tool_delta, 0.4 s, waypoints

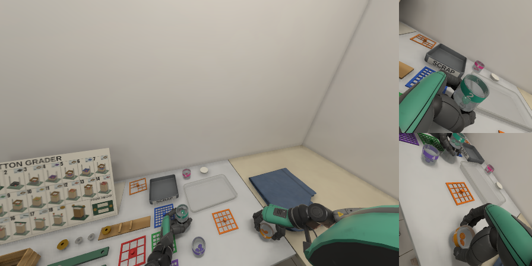R 266 576 266, -1 100 -1, -78 0 62, 40, tips 16 18 124, 24 72 125, 6 74 125, -10 43 56, -22 42 51. L -48 571 318, 68 40 62, 67 0 -74, 27, tips 15 -24 123, 23 -63 124, 7 -68 124, -10 -43 56, -22 -42 51. Base. Camera 616, 1 48 87, 100 -2 0

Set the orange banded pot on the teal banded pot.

R503504475500500500486t501519496i499491498m500489497r500499500l501500500 L500500500500500500485t504469490i498513496m498518493r500500500l501501501 B500500500
